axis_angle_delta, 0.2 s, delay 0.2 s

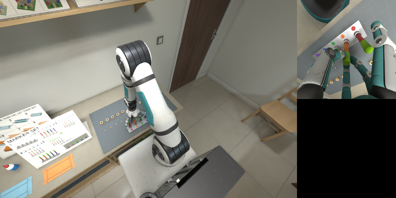R 442 4 142, 0 0 -100, 100 0 0, 11, tips 0 -13 145, 89 -29 146, 8 11 146, -8 11 146, -90 -29 145. Base. Camera 3 146 1000, 50 -33 -80, -55 -84 0

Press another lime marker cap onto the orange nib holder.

position: -0.1 0.0 0.0; rotation: 0.15 0.99 0.03 0.3; gripper: 1.3; thumb: 0.0 -0.1 -0.1; index: 0.0 0.0 0.0; middle: 0.0 0.1 0.0; ring: 0.0 0.1 0.0; little: 0.0 0.0 0.0
base: 0.0 0.0 0.0
